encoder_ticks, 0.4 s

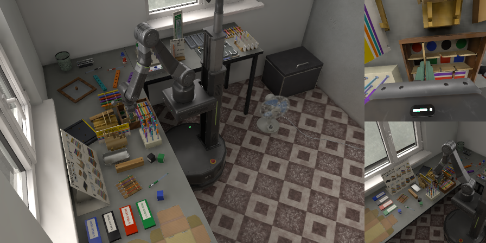R joints -13 39 111 0 30 16, 433 16 62, 0 0 -100, -6 -100 0, 3. Torso joints 415. Base. Camera 735 1463 1514, -28 -63 -72, -90 43 -2
1905,2488,3315,2046,2389,2233,3,415,0,0,2048

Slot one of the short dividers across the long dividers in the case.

1905,2527,3318,2045,2346,2235,0,415,0,0,2048
